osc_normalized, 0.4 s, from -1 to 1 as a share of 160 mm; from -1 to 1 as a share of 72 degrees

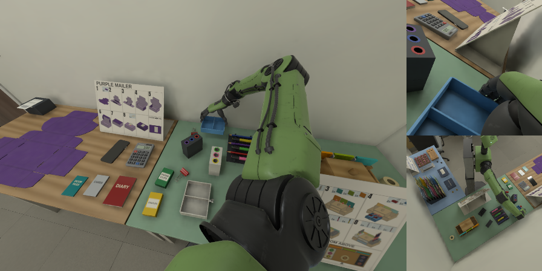R 453 -550 90, -3 5 -100, 86 51 0, 96, tips 16 -26 116, 21 116 118, 4 115 121, -13 115 117. Base. Head -49 46. Camera 103 -61 596, 46 -52 -72, -75 -66 0

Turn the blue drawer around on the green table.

[0.003, 0.000, 0.256, 0.000, 0.000, 0.000, -1.00, 0.000, 0.000, 0.000, 0.000, 0.000, 0.000, 0.005, -0.007, 0.004, 0.001, -0.006, 0.000, 0.000, 0.000, 0.000, 0.000, 0.000]
